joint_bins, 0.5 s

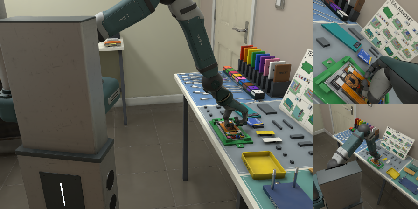R joints 68 52 107 -15 2, 288 -514 13, 1 2 -100, 35 -93 -2, 0, tips 18 34 106, 19 55 108, 7 44 71. Torso joints 678. Base. Camera -832 -452 573, 90 20 -38, 21 -98 -3

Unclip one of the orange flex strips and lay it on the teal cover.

128 121 131 133 128 0 128 130 128 128 127 128 128 128 124 128 128 128 128
